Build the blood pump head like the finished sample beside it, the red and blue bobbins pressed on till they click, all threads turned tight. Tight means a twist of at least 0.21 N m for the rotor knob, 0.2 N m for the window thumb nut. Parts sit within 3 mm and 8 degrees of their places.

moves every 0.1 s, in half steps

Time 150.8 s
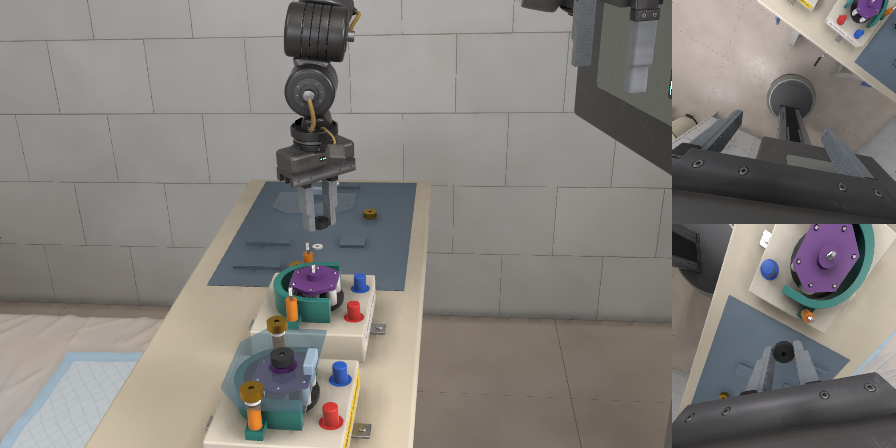C525 R487628527500600501419500442027e505533580 L570557463500600500483500599110e576477397

R495484448498470501500
R495492455500468500500
R492496445500470500500
R490496429500472500500
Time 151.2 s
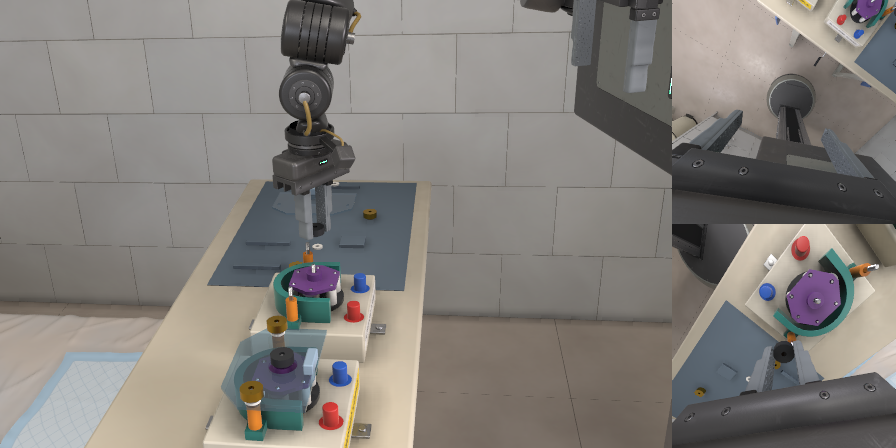C525 R486626515500600500434500425027e505531570 L570557463500600500483500599110e576477397

R491496421500472500500
R492498425500474500500
R494498444500480500500
R496498465498486501500
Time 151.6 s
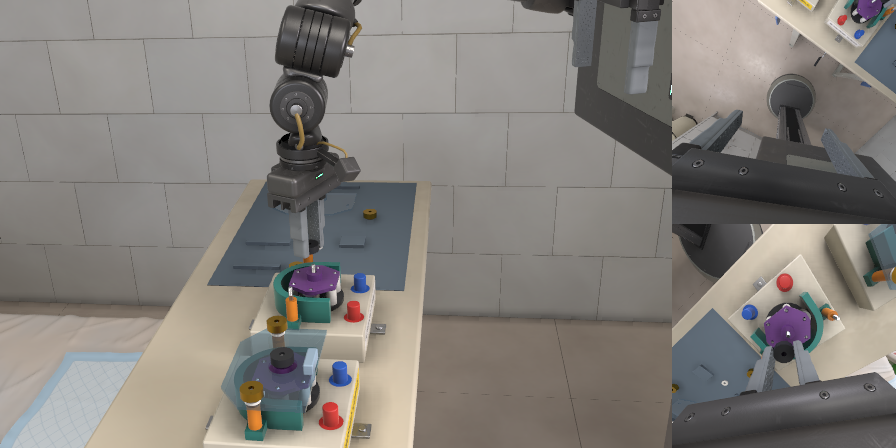C525 R484625501500600500447500415027e506531554 L570557462500600500483500599110e576477397

R498498484
hold
R500500500500500500500
hold
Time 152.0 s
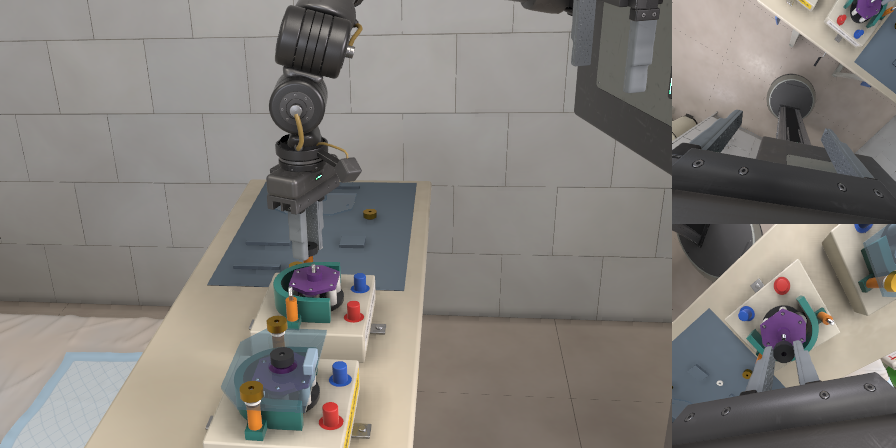C525 R484625500499600500449499414027e507531552 L570557463500600500483500599110e576477397

R502502499
R506506495
R511512491
R508512494
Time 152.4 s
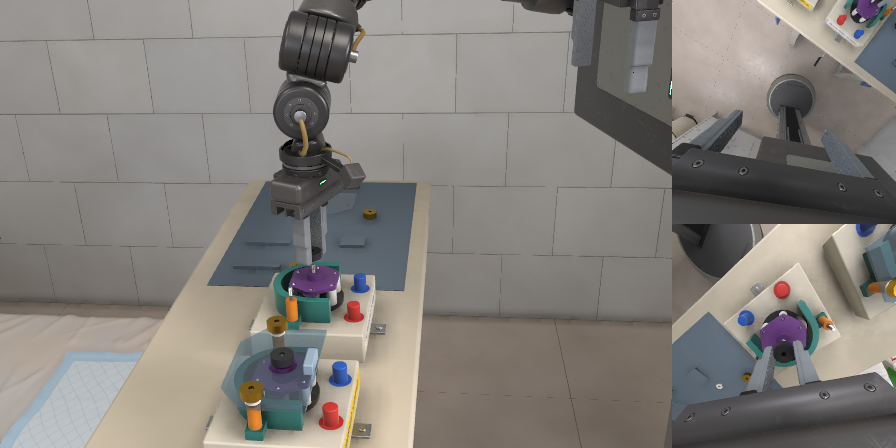C525 R485627499499600500449500414027e507532551 L570557463500600500483500599110e576477397

R503508498
R500506500
R500508500
hold
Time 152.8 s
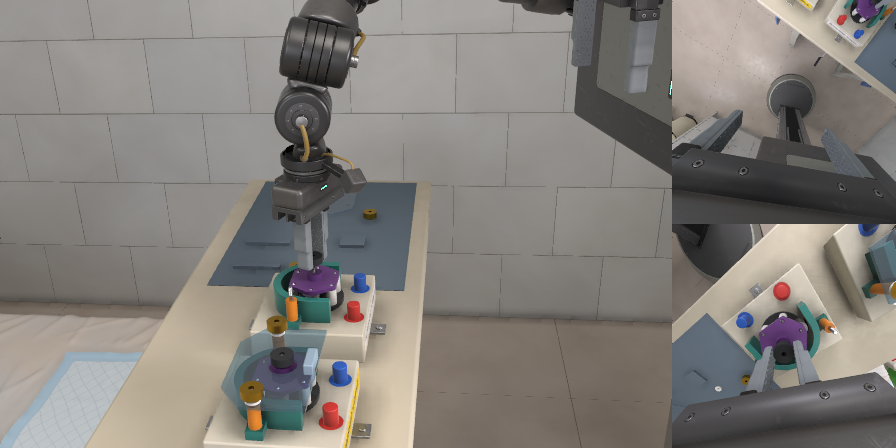C525 R485629499500600500449500414027e506533551 L570557463500600500483500599110e576477397

R501506502
hold
hold
hold
R500506500
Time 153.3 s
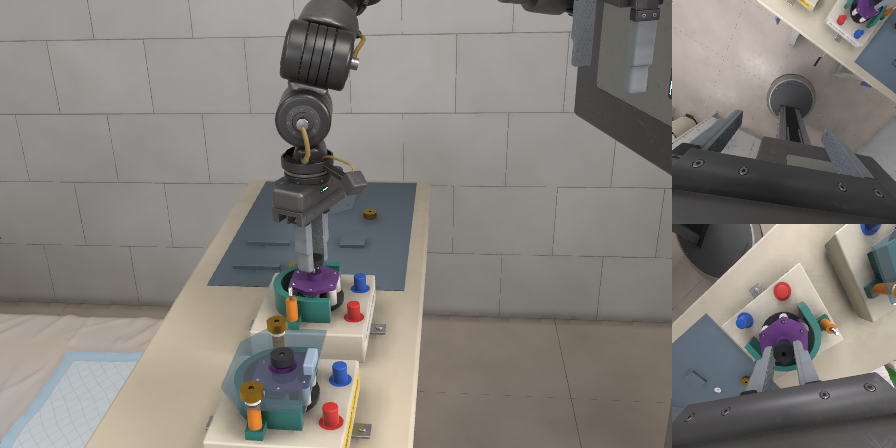C525 R486629499499600500449500414027e506534551 L570557463500600500483500599110e576477397

R499510498500506500500
R499510498500542500500
R500504500500584500500
R500504500500606500500
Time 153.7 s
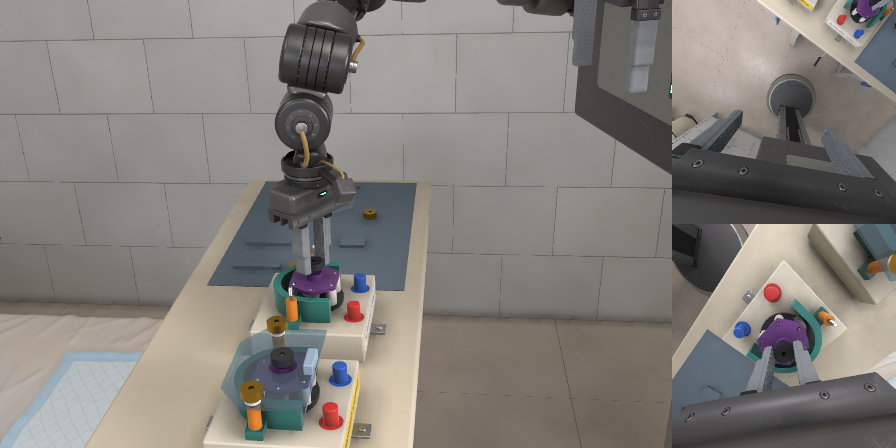C525 R486630499499600500426500433027e506537551 L570557463500600500483500599110e576477397

R500502500500608500500e498512501
R500502500500608500500e500502500
R500502500500608500500e500500500
R498502501500608500500e500502500
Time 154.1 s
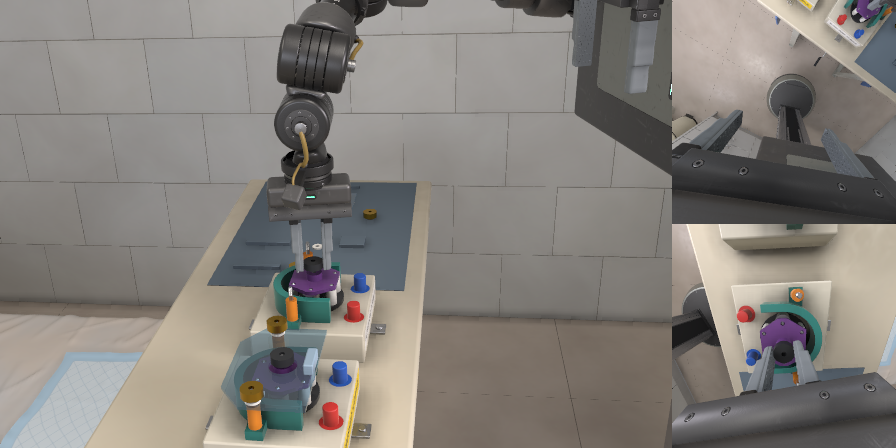C525 R486630499500600500400500505027e506538551 L570557463500600500483500599110e576477397

R498502501500608500500e500500500
R498502501498608501500
R498502501498608501500e500502497
R498502501500608500500e500498500
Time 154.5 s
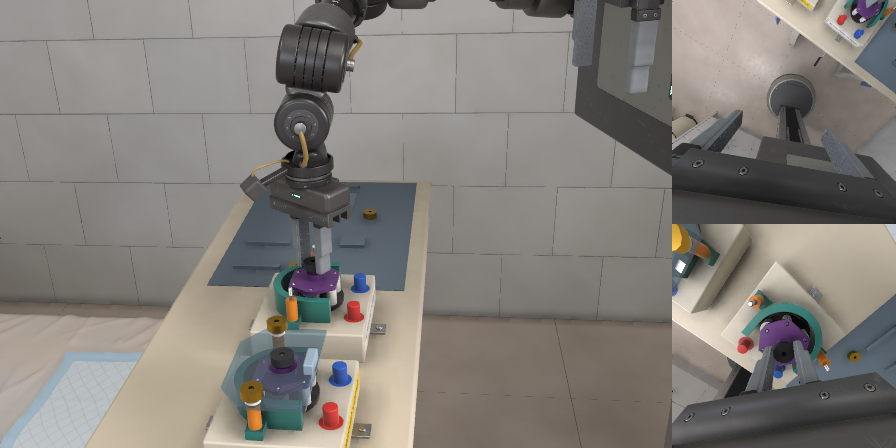C525 R486630499500600500433500574027e506539552 L570557463500600500483500599110e576477397

R498502501500608500500e500496500
R498502501500608500500e500502500
R498502501500610500500e500502500
R498502501500610500500e500500500
